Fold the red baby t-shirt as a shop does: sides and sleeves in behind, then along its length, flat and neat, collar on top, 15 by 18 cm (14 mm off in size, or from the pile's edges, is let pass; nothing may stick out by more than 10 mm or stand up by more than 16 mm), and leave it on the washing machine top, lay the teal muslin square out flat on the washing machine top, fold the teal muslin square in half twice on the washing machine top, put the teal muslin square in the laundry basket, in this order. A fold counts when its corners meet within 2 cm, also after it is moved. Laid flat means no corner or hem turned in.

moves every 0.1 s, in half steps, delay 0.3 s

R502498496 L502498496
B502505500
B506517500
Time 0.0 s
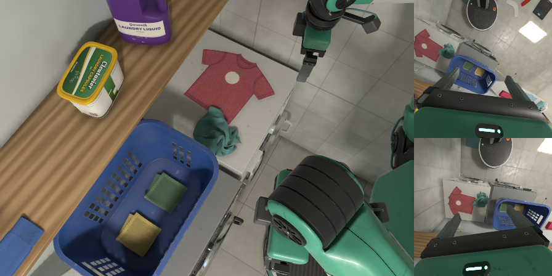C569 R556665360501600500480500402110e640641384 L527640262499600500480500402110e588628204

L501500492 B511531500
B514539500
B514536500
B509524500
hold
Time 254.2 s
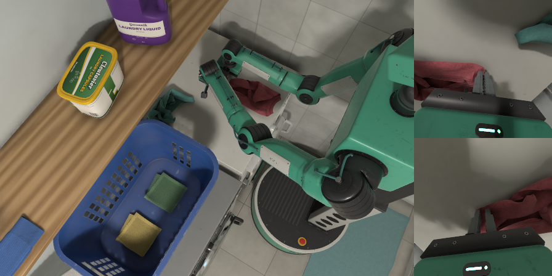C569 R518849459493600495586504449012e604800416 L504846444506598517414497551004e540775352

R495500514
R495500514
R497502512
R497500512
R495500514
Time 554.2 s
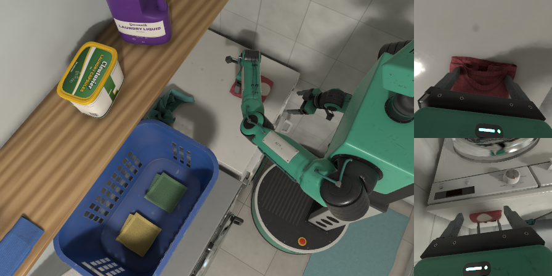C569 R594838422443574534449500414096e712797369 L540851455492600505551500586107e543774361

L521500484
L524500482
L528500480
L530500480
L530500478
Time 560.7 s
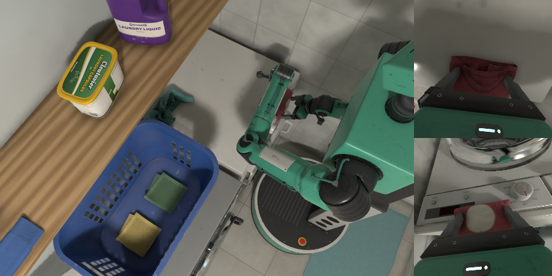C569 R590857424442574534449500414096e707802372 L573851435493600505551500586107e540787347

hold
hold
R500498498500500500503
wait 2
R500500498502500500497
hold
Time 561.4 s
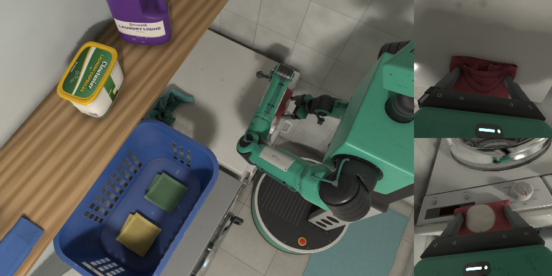C569 R590857424443575534449500414099e707802372 L573851435493600505551500586107e540787347

hold
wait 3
R498498500500500500503
R498496500
R498494500
R498492500500502502497 L498502498500498502500
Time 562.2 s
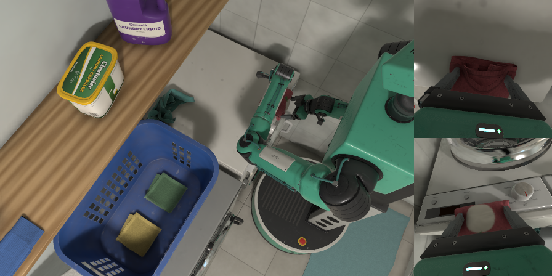C569 R590857424443574534449500414096e707802372 L573851435493600505551500586107e540787347

R498490498 L494502500
R498488498 L492502501
R498488498 L490502501
R498488500 L490502501
R500490500 L492502501
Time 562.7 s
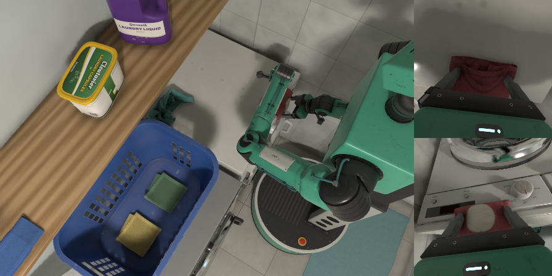C569 R589855424442574535448500414096e707802371 L572851435492600505551500586107e540787347

R498488500502500500503 L492502499
R498488500 L494502500
R496488500 L492502499
R494490501500500500497 L492502501
R492492503 L492502501
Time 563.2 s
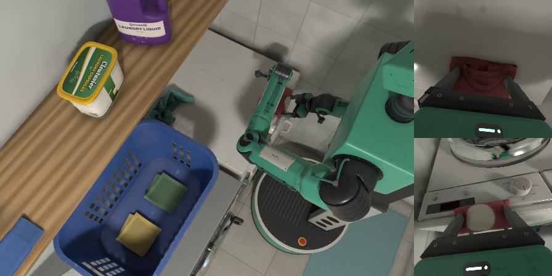C569 R589853425442574535448500414099e707802371 L571851436492600505551500586107e539786348

R492492503 L492502501
R492492503 L490502503
R492492503 L488502505
R492492503 L486502505
R492492503 L486502503
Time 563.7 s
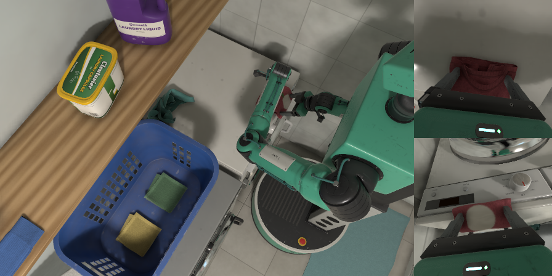C569 R588851425442574535449500414096e706803372 L569851437492600505551500586107e539786348

R492492505500500500503 L488502503
R492492505 L488502503
R492494505 L490502503
R490494503500500500497 L490502503
R490496503 L492502501
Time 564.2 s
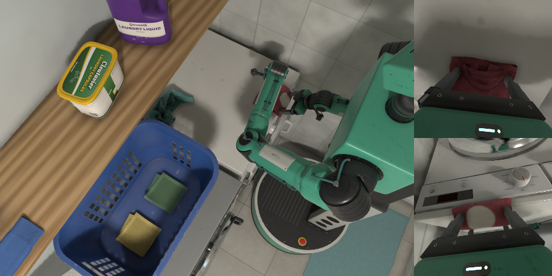C569 R586848427442574534449500414099e704805374 L566851439493600505551500586107e539785349

R492496505 L492502501
R492496505 L492502501
R492498505 L492502501
R490500503 L492502501
R492500503502500500503 L492502501
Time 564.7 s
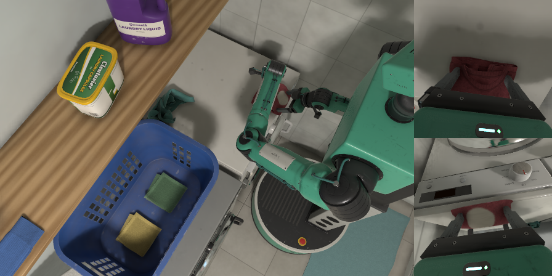C569 R583847428442574534449500414096e702806375 L564851440492600505551500586107e539784349

R492498503 L492502501
R492498503 L492502501
R492498503500500500497 L490502501
R492500503 L490502503
R492500503 L490502503
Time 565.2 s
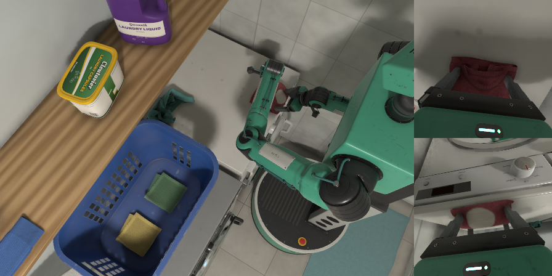C569 R581847429442574535449500414098e699808376 L563851441492600505551500586107e539784350

R492498503 L490502503
R494498503 L490502503
R494500503 L490502503
R494500501500500500503 L488502501
R494500501 L488502501
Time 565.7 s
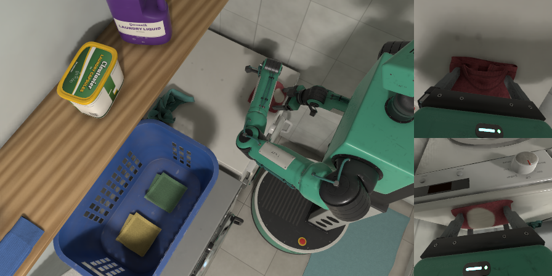C569 R579847431442574535449500414095e697810378 L560851442493600504551500586107e539783351

R494500501 L488502503
R494500501500502498497 L488502503
R494500501 L488502503
R494500501500500500500 L488502503
R496500502 L490502503
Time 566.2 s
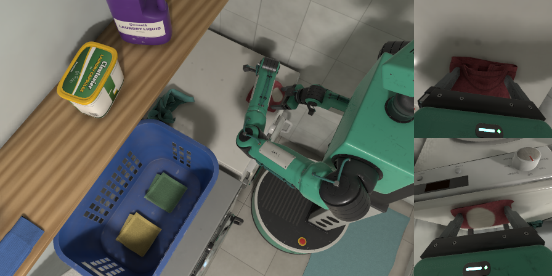C569 R577847432442574534449500414098e695811378 L558851444493600504551500586107e539782352

hold
hold
R500498498502500500503
hold
R500500498500500500500
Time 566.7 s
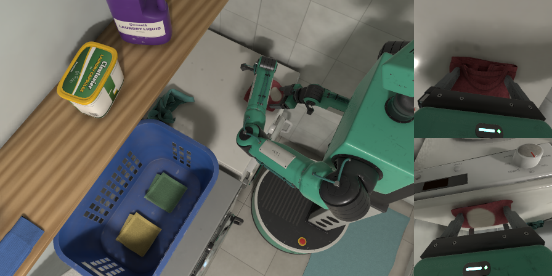C569 R576847432443574534449500414095e694811379 L556851445493600504551500586107e539781352

hold
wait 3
L496502498
hold
L494502500
L492502499
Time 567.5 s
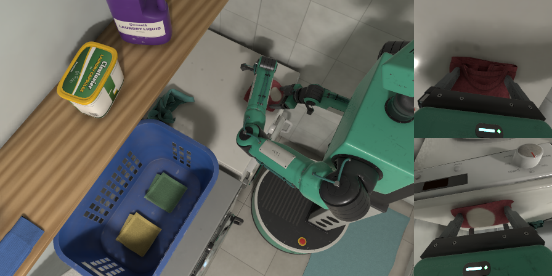C569 R576847432442574535449500414098e694811379 L556851445492600504551500586107e539781352

R500502498 L492502499500502500500
L492502499
L492502499
L494500501
L494500501
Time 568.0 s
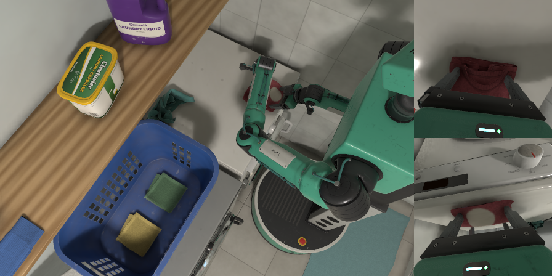C569 R576847432442574535449500414098e694811379 L555851445493600505552500586107e539781353

L492500501498500500500
L492498501
L492498501498500498500
L492498501
L492498501
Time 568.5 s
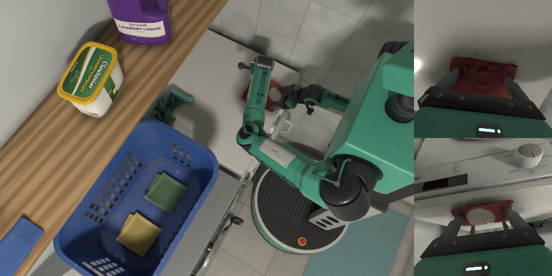C569 R576847432442574535449500414098e694811379 L553851446493600504552500586107e539780354

L494498501
L494498501
L494498501
hold
L496498500500500498500
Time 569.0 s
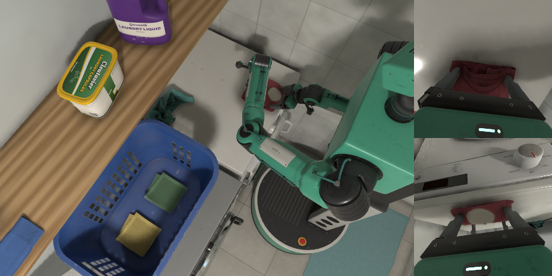C569 R576847432442574535449500414098e695811379 L551850447494600503552500586107e540779355

L496498502
L496498502
L496498500
hold
hold
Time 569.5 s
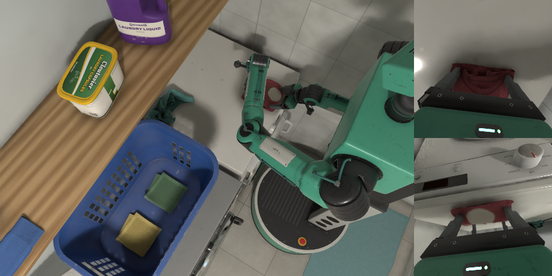C569 R576847432442574535449500414098e695811379 L550850448495600503552500586107e540779355

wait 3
L500494498
L502490498
L502486500
L502484500500498502500
L502482498
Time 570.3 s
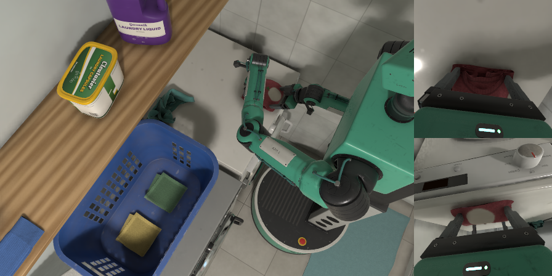C569 R576847432442574535449500414098e695811379 L550850448495600503552500586107e539778355

L502484498
L500486498
L500486498
L502488496
L504490496
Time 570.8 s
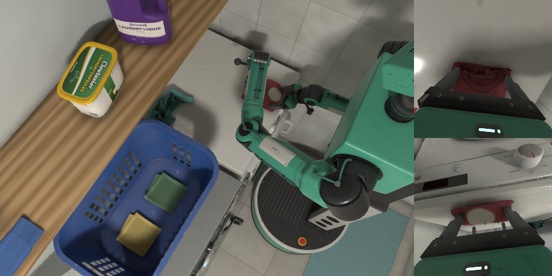C569 R576847432442574535449500414098e695811379 L550846449494600503551500586107e539777356

L506492495
L508492495
L511494491
L515492489
L517492487
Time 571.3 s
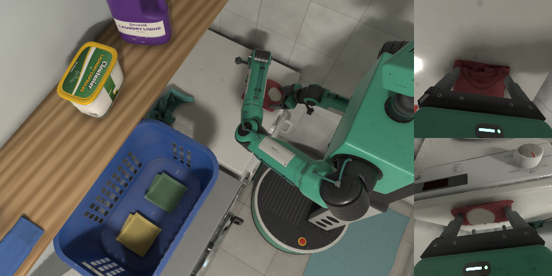C569 R576847432442574535449500414098e695811379 L551844448494600503551500586107e538777355

L519492488
L521494488
L523494486
L523494484
L525494484
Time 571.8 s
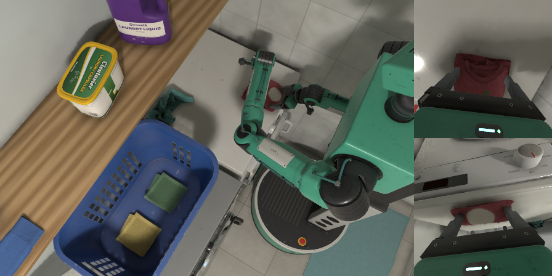C569 R576847432442574535449500414098e695811379 L556842445494600503551500586107e537778353

L523496484
L523496484
L521496486
L521498486
L521500488
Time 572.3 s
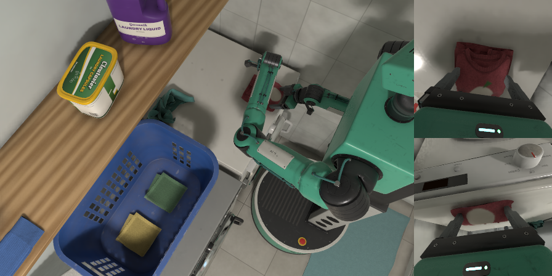C569 R576847432442574535449500414098e695811379 L561841442494600503551500586107e537780351

L519500490
L519504490
L517510489
L513514491
L508514495
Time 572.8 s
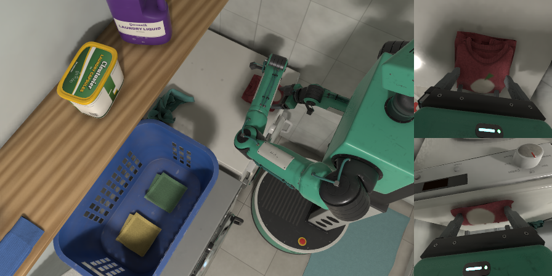C569 R576847432442574535449500414098e695811379 L566842439494600503551501586107e537782350

L502514498
L494514501
L488512503
L488510505
L488506505
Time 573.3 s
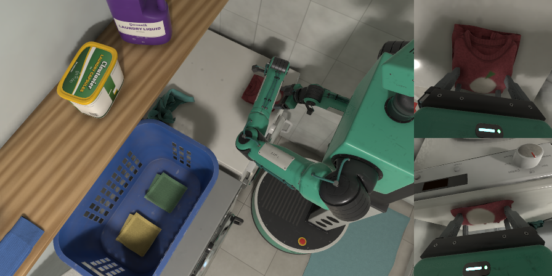C569 R576847432442574535449500414098e695811379 L567846439494600503551501586107e539784350

L488502505
L486502505
L488502505
L488502505
L488500505
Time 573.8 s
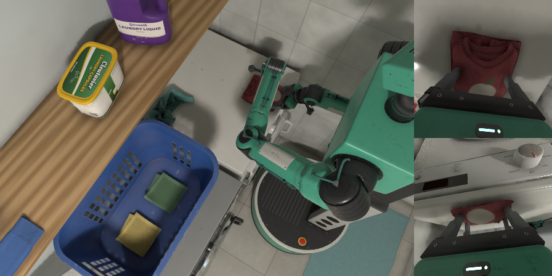C569 R576847432442574535449500414098e695811379 L564848441494600503551501586107e539783351

L488500505
L490498503
L490498503
L492498503
L496498502
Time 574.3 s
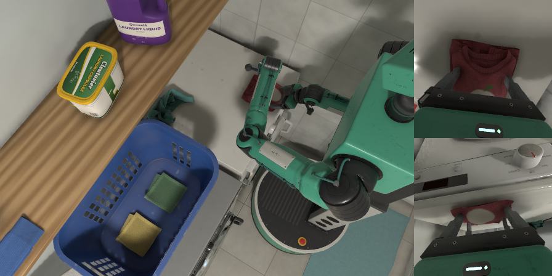C569 R576847432442574535449500414098e695811379 L561849443494600503551501586107e539782352

hold
hold
L498498498
L496500498
L494500500
L494500500
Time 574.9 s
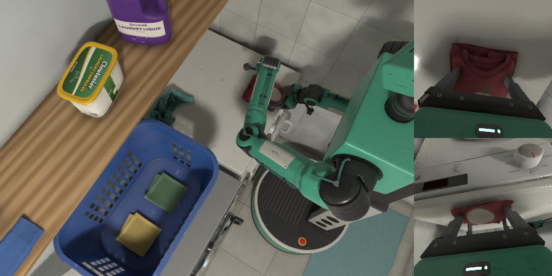C569 R576847432442574535449500414098e695811379 L559849443494600503551501586107e539782352

L494498501
L494500501502500502500
L494500501
L494500500
L494498501
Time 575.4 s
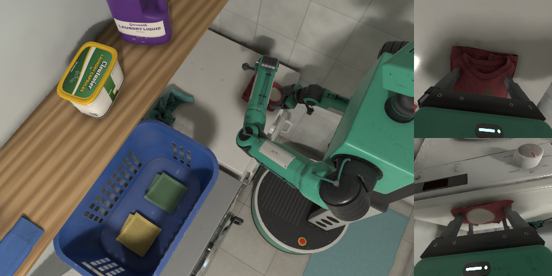C569 R576847432442574535449500414098e695811379 L558849444494600503551500586107e539782352

L494500501
L494500501
L492500501
L492500501
L492502501500500498500
